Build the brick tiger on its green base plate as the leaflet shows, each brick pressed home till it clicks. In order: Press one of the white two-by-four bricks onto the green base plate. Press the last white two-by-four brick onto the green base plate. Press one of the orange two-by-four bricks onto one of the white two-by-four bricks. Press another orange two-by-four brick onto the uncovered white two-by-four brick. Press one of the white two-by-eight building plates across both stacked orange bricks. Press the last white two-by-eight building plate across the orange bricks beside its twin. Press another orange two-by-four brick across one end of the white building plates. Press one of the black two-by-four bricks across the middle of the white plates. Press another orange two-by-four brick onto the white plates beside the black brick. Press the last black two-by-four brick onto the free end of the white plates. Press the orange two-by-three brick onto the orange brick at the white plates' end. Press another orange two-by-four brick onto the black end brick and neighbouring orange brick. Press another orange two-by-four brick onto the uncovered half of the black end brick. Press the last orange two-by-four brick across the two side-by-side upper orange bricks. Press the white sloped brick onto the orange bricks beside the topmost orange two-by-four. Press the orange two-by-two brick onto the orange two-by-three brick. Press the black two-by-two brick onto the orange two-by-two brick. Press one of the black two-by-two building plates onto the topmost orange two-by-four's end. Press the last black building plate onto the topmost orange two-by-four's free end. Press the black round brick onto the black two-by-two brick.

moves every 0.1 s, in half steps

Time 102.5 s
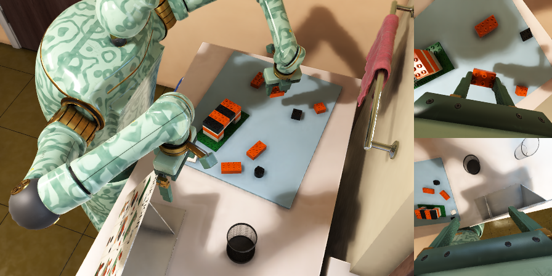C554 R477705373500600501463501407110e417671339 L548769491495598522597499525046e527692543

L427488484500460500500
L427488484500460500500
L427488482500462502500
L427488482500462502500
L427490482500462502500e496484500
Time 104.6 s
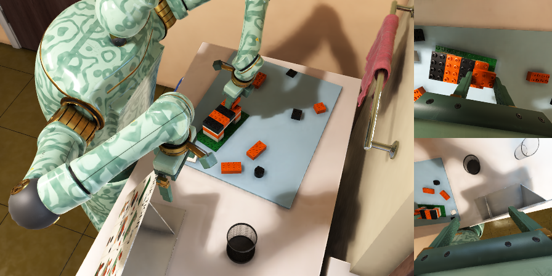C554 R477705373500600501463501407110e417671339 L513771482484598514562499579046e526686539

L502500500
hold
L500500502
hold
L498502502
L498504502
L498508500
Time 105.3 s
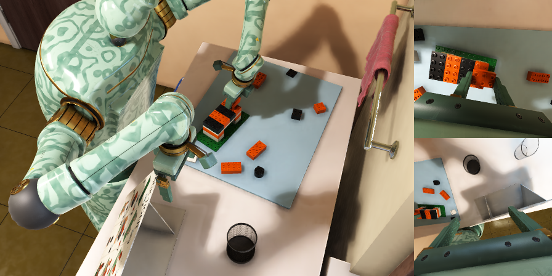C554 R477705373500600501463501407110e417671339 L513771482484598514562499579046e526686540

L498514500
L498520502
L498524502
L498526502
L498528502
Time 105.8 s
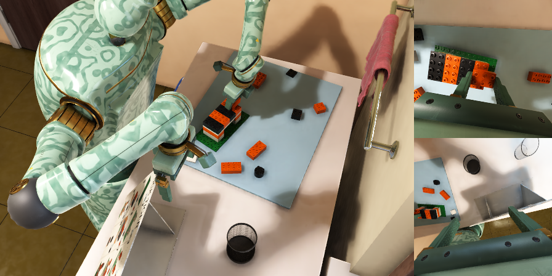C554 R476705373500600501463501407110e417671339 L513772482483598514562499578047e527687539

hold
hold
hold
L500514500
L500502500500500500510
L500500500500500500509
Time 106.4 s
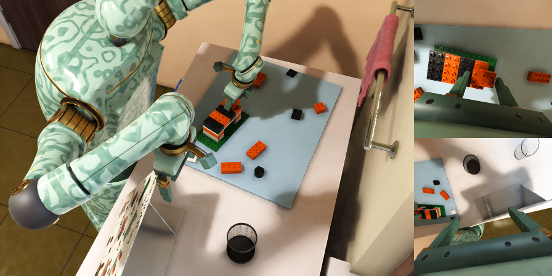C554 R477705373500600501463501407110e417671339 L513773482483598514562499578056e527687539

L498494500
L500474504498500500500
L505454510
L521454534496498496500
L536466559495496492520e467506584
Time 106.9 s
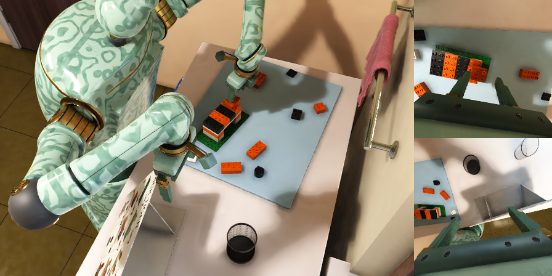C554 R477705373500600501463501407110e417671339 L517764487486598512561500579056e523683545

L544490576493496491500e464540606
L550512584493494491500e456560605
L552526584493494489500e451564594
L550534582493496489500e448566580
L548540582495496490500
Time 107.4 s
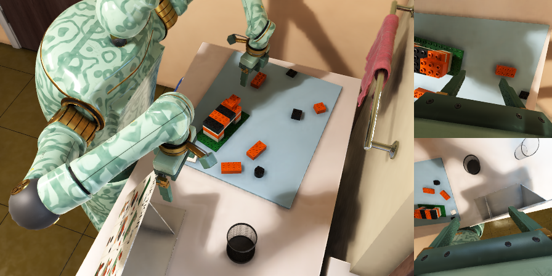C554 R477705373500600501463501407110e417671339 L530769509493600503557501582075e511697572

L548546580495494490500
L541550567495496490500
L532552553497498492500
L519546534498498494500
L509536517
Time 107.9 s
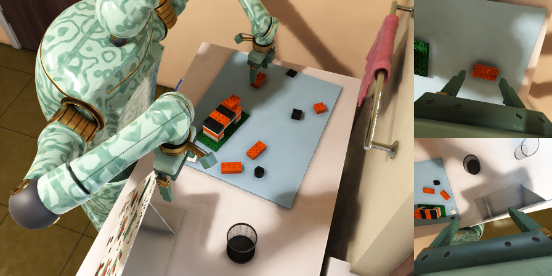C554 R477705373500600501463501407110e417671339 L538782523500600500555500584075e501706582

L502520506
hold
L498500500
L500500500
L500502500
L500510500
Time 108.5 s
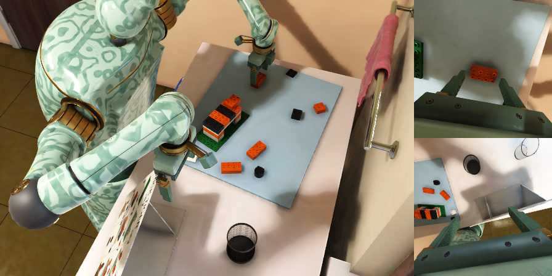C554 R477705373500600501463501407110e417671339 L539784524500600500555500584075e501707582

L502520502
L502524502
L500520500
L500516500
L500512500
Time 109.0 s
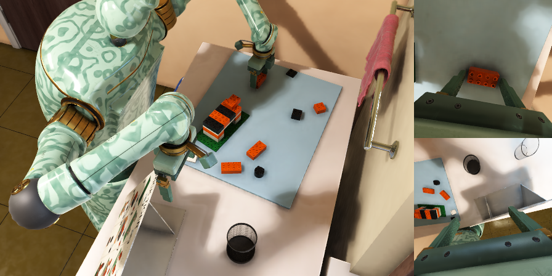C554 R477705373500600501463501407110e417671339 L539789524500600500555500584075e503708581

hold
L498502500
hold
L500500500500500500460
L500498500500500500460
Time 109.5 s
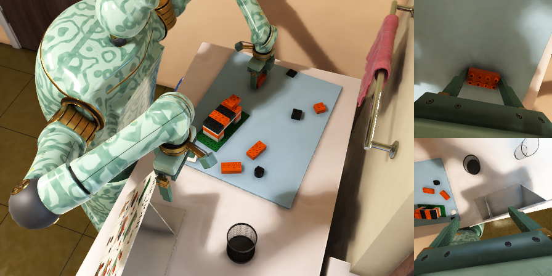C554 R477705373500600501463501407110e417671339 L539790524500600500555500584063e503708580

L500498500500500500460
L500498500500500500490
L500486500500500500490
L498460500500500500490
L491434489
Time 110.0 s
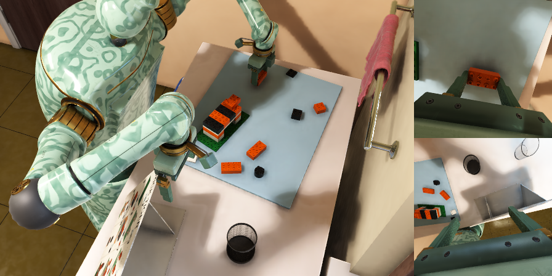C554 R477705373500600501463501407110e417671339 L539784523500600500555500584062e502708581

L482418473500502500500
L470418452
L457432434500504500500
L448448422
L442460415500504502500
